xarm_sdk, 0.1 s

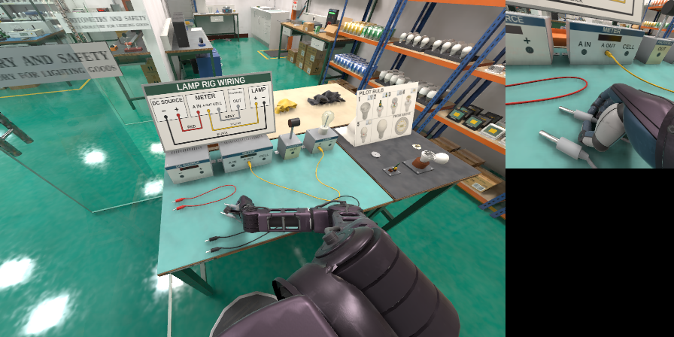R 457 -197 799, 43 33 -84, 61 -79 0, 4, tips 15 26 90, 15 50 92, 6 36 62, -9 34 55, -18 33 50. Base. Camera 115 -48 1440, 56 -39 -74, -57 -82 0
arm.set_servo_cartesian([456.9, -196.9, 799.1, 179.8, -32.9, 37.6])
arm.set_gripper_position(43)
arm.move_thumb(14.5, 26.4, 90.2)
arm.move_index(15.1, 49.8, 91.8)
arm.move_middle(5.6, 36.4, 62.2)
arm.move_ring(-8.5, 33.7, 55.3)
arm.move_little(-18.2, 32.8, 50.2)
base.move(0.0, 0.0, 0.0)

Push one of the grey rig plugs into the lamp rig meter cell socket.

arm.set_servo_cartesian([457.0, -196.9, 799.0, 179.8, -32.8, 37.6])
arm.set_gripper_position(16)
arm.move_thumb(14.5, 27.6, 90.1)
arm.move_index(15.1, 46.8, 89.8)
arm.move_middle(5.6, 36.0, 61.6)
arm.move_ring(-8.6, 33.6, 55.3)
arm.move_little(-18.0, 32.9, 50.1)
base.move(-0.1, -0.2, 0.0)
